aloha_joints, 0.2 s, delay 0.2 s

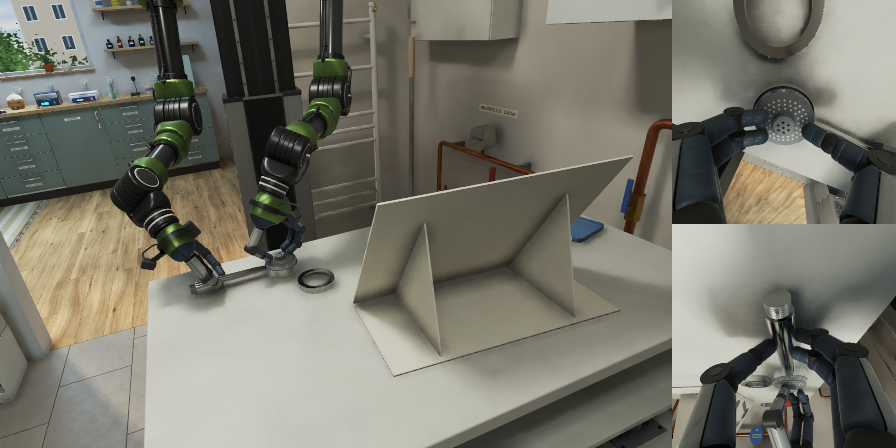R joints 11 6 78 42 -56 156, 541 -187 23, -6 47 -88, -99 -14 0, 15, tips 0 -17 145, 12 17 146, -12 14 145. L joints -28 13 76 22 -58 142, 520 -49 35, -2 3 -100, 51 -86 -4, 32, tips 0 26 129, 12 -23 130, -12 -23 131. Torso joints 781. Base. Camera 1327 -82 480, -89 18 -43, 23 97 -8
[-0.488, 0.222, 1.331, 0.389, -1.005, 2.477, 0.25, 0.000, 0.026, 0.129, 0.012, -0.023, 0.130, -0.012, -0.023, 0.131, 0.195, 0.099, 1.367, 0.733, -0.979, 2.715, 0.12, 0.000, -0.017, 0.145, 0.012, 0.017, 0.146, -0.012, 0.014, 0.145, 0.781, 0.000, 0.000, 0.000]

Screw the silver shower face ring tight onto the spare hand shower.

[-0.422, 0.248, 1.418, 0.402, -1.120, 2.461, 0.48, 0.000, 0.042, 0.142, 0.012, -0.041, 0.142, -0.012, -0.041, 0.143, 0.193, 0.099, 1.365, 0.732, -0.977, 2.714, 0.01, 0.000, 0.001, 0.138, 0.012, -0.002, 0.138, -0.012, 0.002, 0.141, 0.781, 0.000, 0.000, 0.000]
